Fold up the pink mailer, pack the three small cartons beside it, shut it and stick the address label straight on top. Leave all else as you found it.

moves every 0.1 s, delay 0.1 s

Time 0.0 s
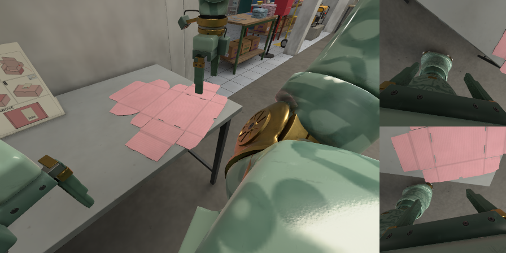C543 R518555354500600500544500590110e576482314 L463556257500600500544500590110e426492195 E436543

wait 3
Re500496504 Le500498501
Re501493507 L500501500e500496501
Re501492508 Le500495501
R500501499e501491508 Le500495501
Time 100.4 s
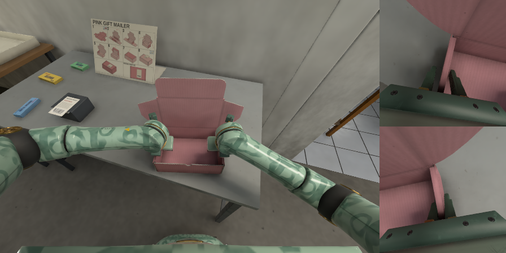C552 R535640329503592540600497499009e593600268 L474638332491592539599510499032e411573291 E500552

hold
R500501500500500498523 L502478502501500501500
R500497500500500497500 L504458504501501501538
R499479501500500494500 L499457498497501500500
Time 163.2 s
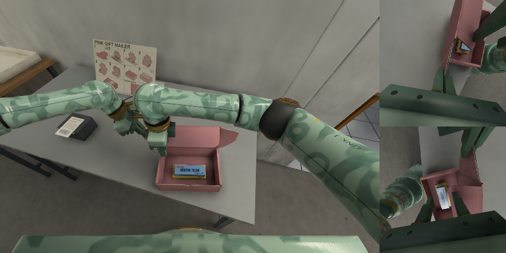C552 R484615314500600500502500600045e556563304 L464622336542591499498500400002e392554286 E500552

R521456488499500500495e521469510
R532466500499500503500
R542479510499500507500
R550488516499500509500
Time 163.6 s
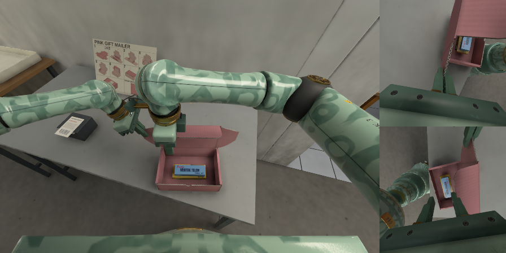C552 R494599308498600500502500600040e567553308 L464622336542591499498500400002e392554286 E500552

R554494519499500509500e562514484
R555496521499500508500e559515478
R555496521500500508500e556514473 L500500499
R555498521500500509500e551513469
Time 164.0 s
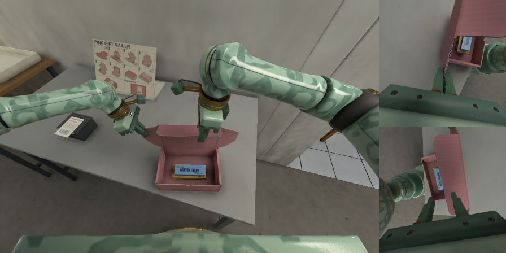C552 R516595316484599499502501600040e594558301 L464622336542591499499500400002e391554286 E500552

R553501520500500509500e544512468
R548511520500500509500e535515468
R542522519500500509500e525520469
R535533518500500509500
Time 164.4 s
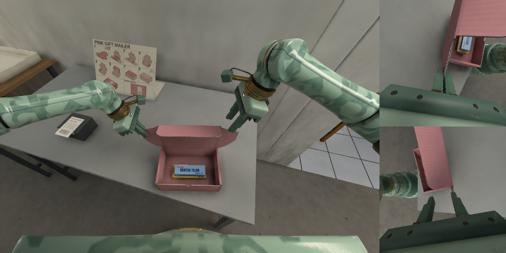C552 R539597326469595499501502600040e613564287 L464622336542591499499500400002e391554286 E500552

R527541515501501508500
R513539510501501505500
R500533505
R491530502
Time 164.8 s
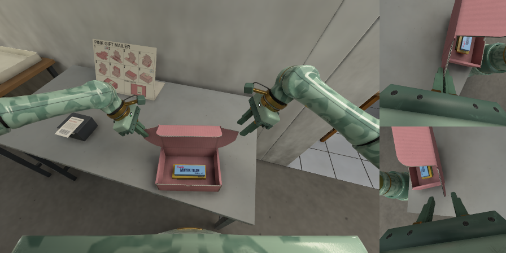C552 R551613332458591499502502600040e618574276 L464622336542591499499500400002e391554286 E500552

R488528501500500500500
R492516500
hold
hold
